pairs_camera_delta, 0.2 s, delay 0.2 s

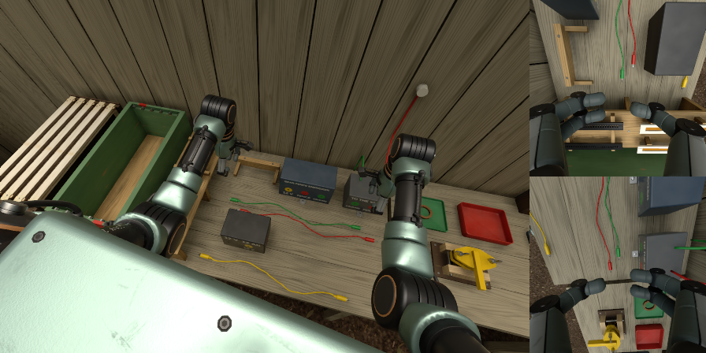R 326 71 763, 0 54 84, 28 -81 52, 30, tips 0 -24 130, 12 23 131, -12 23 131. L -113 -36 832, 0 54 84, -28 81 -52, 30, tips 0 24 129, 12 -23 131, -12 -23 131. Base. Camera 900, 0 -54 -84

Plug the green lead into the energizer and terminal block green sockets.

R: position x=+0 y=+11 z=+20 rotation rx=-0.1 ry=+0.0 rz=+0.0 grip=+1 thumb thumb_x=+0 thumb_y=+0 thumb_z=+0 index index_x=+0 index_y=+0 index_z=+0 middle middle_x=+0 middle_y=+0 middle_z=+0 | L: position x=+0 y=+11 z=+19 grip=-1 index index_x=+0 index_y=+0 index_z=+0 middle middle_x=+0 middle_y=+0 middle_z=+0 | base forward=+0 left=+0 turn_left=+0.0
